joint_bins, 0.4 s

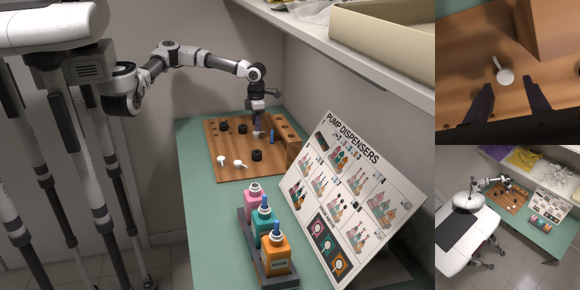R joints -67 98 99 102 83 79 -29, 727 146 70, 0 -1 -100, -7 -100 1, 48. Torso joints 678. Base. Camera 406 -1012 703, 11 85 -52, 98 -17 -6

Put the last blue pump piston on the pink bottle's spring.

129 128 129 126 127 129 128 110 128 128 128 128
